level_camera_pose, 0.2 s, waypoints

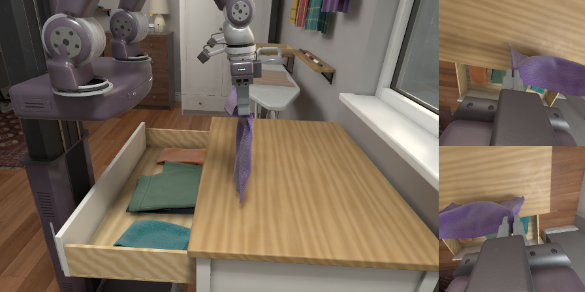R 68 241 720, 12 99 1, -4 1 -100, 11. L 79 244 1025, 10 99 -1, -4 -1 -100, 3. Base. Camera 680, 1 43 90, 100 -3 0
R517560430512599501496501400011 L520561506510599499496499400003 B500500500

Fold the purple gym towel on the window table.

R522564430513599501495502400006 L525565506512599499496499400000
